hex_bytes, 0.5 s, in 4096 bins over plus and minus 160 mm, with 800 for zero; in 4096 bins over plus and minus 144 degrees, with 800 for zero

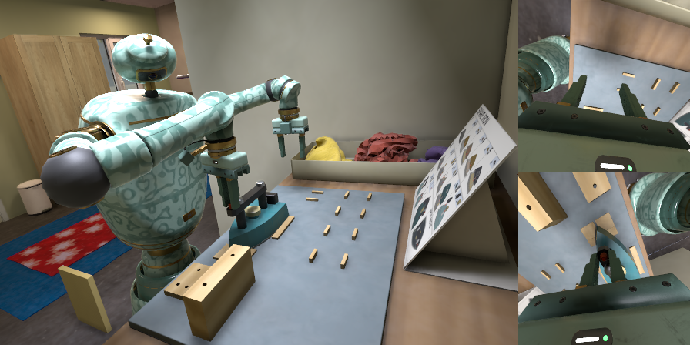R -102 278 644, 0 100 1, -74 -1 68, 19. L 81 274 984, 0 100 0, 88 1 -47, 60. Base. Camera 1226, -4 31 95, 99 13 0

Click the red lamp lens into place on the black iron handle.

8037FD750800800800D33800800800800800800746800800800
